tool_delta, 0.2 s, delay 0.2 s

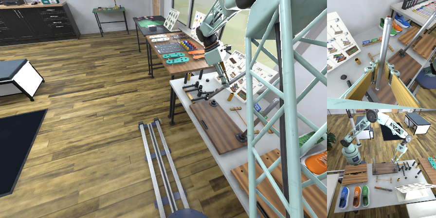R 411 473 654, 52 79 -32, -51 -1 -86, 20. Base. Head 37 48. Camera 731, 0 74 67, 100 0 0

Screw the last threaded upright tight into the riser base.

R478480476504545498480 B500500500 E500500
